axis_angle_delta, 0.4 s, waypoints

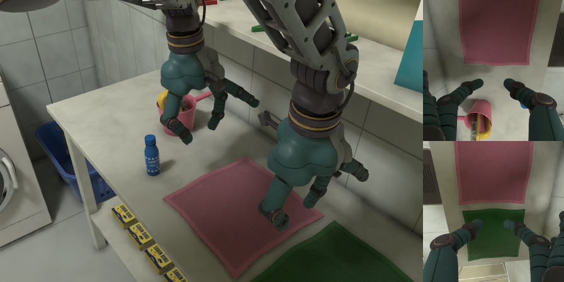R 810 -203 160, 10 5 -99, 100 -1 10, 56, tips 0 -44 232, 37 164 206, 0 40 234, -37 164 206. L 824 152 163, 11 -5 -99, -99 1 -11, 55, tips 0 43 232, 37 -164 206, 0 -40 234, -37 -164 206. Camera 321 -528 753, 50 63 -60, 79 -62 1

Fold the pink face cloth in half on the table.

right position: 1.8 5.9 -9.5; rotation: 0.02 1.00 -0.01 3.8; gripper: 5.6; thumb: 0.0 0.0 0.0; index: 0.0 0.0 0.0; middle: 0.0 0.0 0.0; ring: 0.0 0.0 0.0
left position: 1.2 -4.3 -9.9; rotation: -0.04 1.00 0.02 3.7; gripper: 5.5; thumb: 0.0 0.0 0.1; index: 0.0 0.1 0.0; middle: 0.0 0.0 0.0; ring: 0.0 0.1 0.0
